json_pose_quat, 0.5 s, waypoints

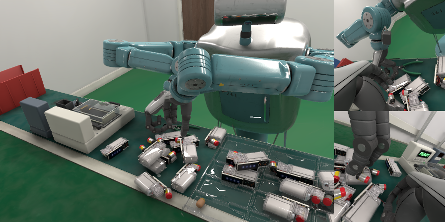R 549 -161 9, 19 17 -97, 67 -74 0, 0, tips 18 39 106, 19 51 107, 7 44 67. L 600 -63 94, 5 -4 -100, 56 83 -1, 51, tips 15 -14 124, 21 -80 125, 4 -80 125. Camera 1091 241 476, -72 -49 -50, -52 85 -9
{"right": {"position": [0.549, -0.161, 0.009], "rotation": [0.046, -0.925, -0.357, -0.122], "gripper": 0.000, "thumb": [0.018, 0.039, 0.106], "index": [0.019, 0.051, 0.107], "middle": [0.007, 0.044, 0.067]}, "left": {"position": [0.600, -0.063, 0.094], "rotation": [0.032, 0.294, 0.955, -0.013], "gripper": 0.051, "thumb": [0.015, -0.014, 0.124], "index": [0.021, -0.080, 0.125], "middle": [0.004, -0.080, 0.125]}}

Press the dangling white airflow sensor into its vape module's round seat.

{"right": {"position": [0.545, -0.165, 0.011], "rotation": [0.046, -0.927, -0.351, -0.123], "gripper": 0.008, "thumb": [0.018, 0.031, 0.107], "index": [0.017, 0.062, 0.107], "middle": [0.007, 0.045, 0.073]}, "left": {"position": [0.599, -0.063, 0.094]}}
